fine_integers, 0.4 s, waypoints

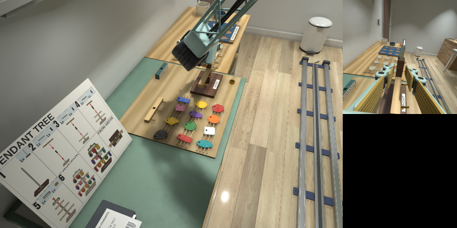R 909 -324 1096, 20 -91 -37, -98 -21 0, 36. Base. Camera 479 644 1656, 40 -61 -68, -84 -55 0
90919,-32391,109611,16701,-13469,11258,3607,0,0,0

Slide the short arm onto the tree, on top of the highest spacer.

90865,-26550,111047,17807,-14301,10230,3608,-3,-11,0
